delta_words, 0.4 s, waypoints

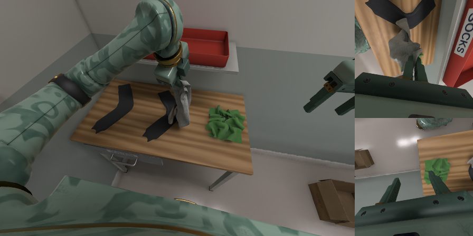R 387 272 225, 1 100 -1, -99 1 12, 69. L 5 298 365, 19 92 35, 44 -40 80, 6. Base. Head 11 54. Camera 1432, 0 81 58, 100 0 0

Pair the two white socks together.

R right 0 L left 6 up 68 near 7 tipaway 1 tipright 1 open 1 B500500500
